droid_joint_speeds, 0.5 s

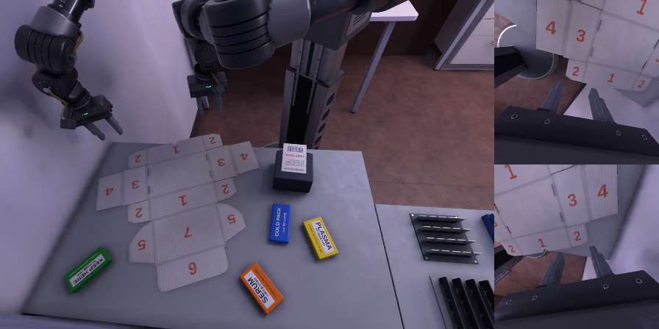R joints 93 14 -130 50 -62 32 -107, 647 -263 165, -9 6 -99, 85 -52 -11, 48. L joints 87 -15 -105 99 -75 -11 82, 372 -95 167, 9 -6 -99, 85 -52 10, 48. Torso joints 850. Base. Camera 708 416 701, -39 -41 -82, -68 74 -5

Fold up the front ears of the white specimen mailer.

[0.00, 0.00, 0.01, 0.00, -0.01, -0.01, -0.01, 0.56, 0.00, 0.00, 0.00, -0.01, 0.00, 0.00, -0.01, 0.56, -0.087, 0.000, 0.000, 0.000]
